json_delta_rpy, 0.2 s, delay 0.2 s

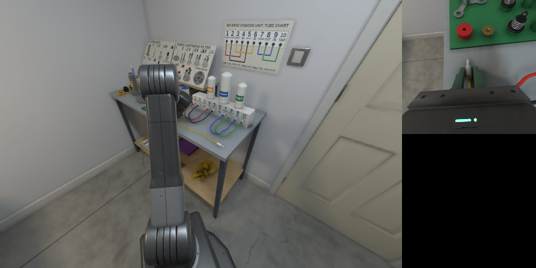R 726 -156 16, 57 30 -77, 46 -89 0, 20. Camera -89 -34 512, 72 -30 -62, -38 -92 0

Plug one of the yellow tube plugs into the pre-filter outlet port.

{"arm": {"position": {"x": 0.0, "y": -0.2, "z": 2.0}, "grip": 0.00}}
